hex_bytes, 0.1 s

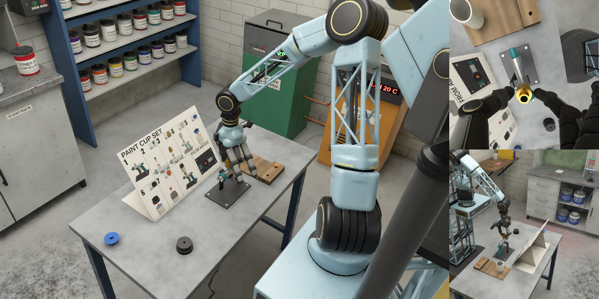R 33 880 1033, 0 100 0, 53 0 -85, 38, tips 0 -32 176, 30 124 157, 0 29 178, -30 124 157. Base. Camera 1064, 1 62 78, 100 -2 0

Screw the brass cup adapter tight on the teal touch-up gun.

8058097F880180580EC4980081D80A8008008008007E87FF800800800800800800
